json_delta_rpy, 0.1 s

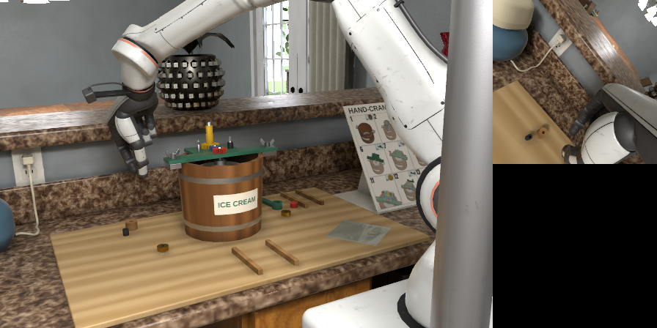R 722 278 169, 3 -19 -98, 99 15 0, 8, tips 21 45 177, 23 87 178, 8 62 106, -14 57 94, -30 55 85. Base. Camera -346 516 430, 88 -42 -24, -44 -90 -3

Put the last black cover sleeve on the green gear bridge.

{"arm": {"position": {"x": 1.3, "y": 8.3, "z": -20.9}, "rotation": {"roll": -0.3, "pitch": -0.2, "yaw": 1.6}}}
